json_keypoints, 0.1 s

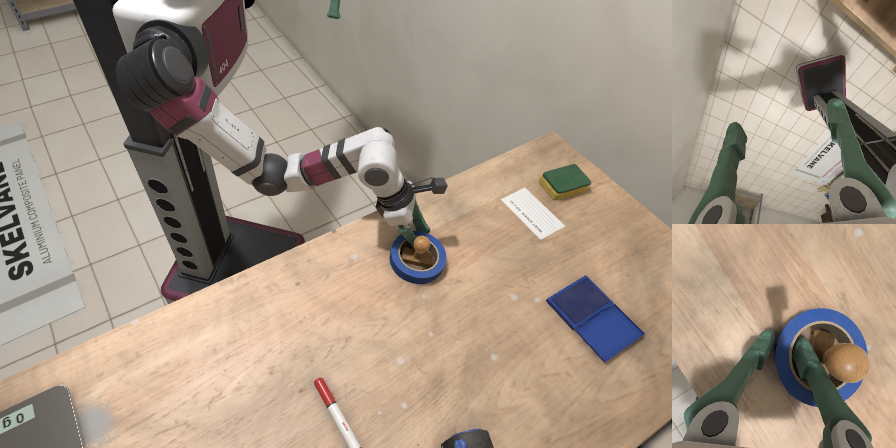R 577 -186 903, 53 1 -85, 1 -100 0, 25. L 271 287 1108, 0 0 -100, 0 -100 0, 100. Camera 514 -771 1693, -12 58 -81, 97 25 4
{"right": {"points": [512.6, -186.3, 1004.2, 576.5, -162.9, 902.8, 576.8, -208.2, 902.7]}, "left": {"points": [271.1, 287.4, 1227.7, 271.1, 227.4, 1107.7, 271.1, 347.4, 1107.7]}}

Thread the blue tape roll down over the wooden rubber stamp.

{"right": {"points": [509.1, -186.1, 1011.1, 573.0, -162.9, 909.7, 573.3, -208.2, 909.6]}, "left": {"points": [271.0, 287.2, 1227.8, 270.9, 227.2, 1107.8, 271.0, 347.2, 1107.8]}}
